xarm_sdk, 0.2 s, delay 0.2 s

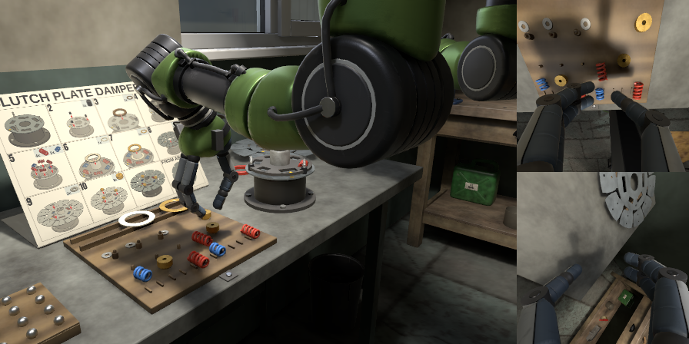R 408 -434 149, 52 -33 -79, 66 -43 61, 60, tips 0 -39 145, 12 38 146, -12 38 146. L 398 129 82, 0 4 -100, -16 -99 -3, 23, tips 0 20 145, 12 -20 147, -12 -20 147. Base. Camera -86 529 347, 64 -70 -32, -74 -67 -1
right.set_servo_cartesian([407.8, -434.4, 148.8, 142.2, -0.2, 57.1])
right.set_gripper_position(404)
right.move_thumb(0.0, -39.2, 145.4)
right.move_index(11.5, 38.0, 146.4)
right.move_middle(-11.5, 38.0, 146.4)
left.set_servo_cartesian([397.7, 128.7, 82.0, -178.0, 0.3, -9.2])
left.set_gripper_position(157)
left.move_thumb(0.0, 20.3, 145.5)
left.move_index(11.5, -20.0, 147.0)
left.move_middle(-11.5, -20.1, 147.2)
base.move(0.0, 0.0, 0.0)

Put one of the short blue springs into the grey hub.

right.set_servo_cartesian([407.9, -434.7, 148.6, 142.2, -0.2, 57.1])
right.set_gripper_position(408)
right.move_thumb(0.0, -39.7, 144.9)
right.move_index(11.5, 38.3, 146.4)
right.move_middle(-11.5, 38.3, 146.4)
left.set_servo_cartesian([396.2, 242.7, 48.6, -179.6, 0.0, 10.5])
left.set_gripper_position(156)
left.move_thumb(0.0, 20.0, 145.4)
left.move_index(11.5, -19.4, 146.9)
left.move_middle(-11.5, -20.4, 147.2)
base.move(0.0, 0.1, 0.0)
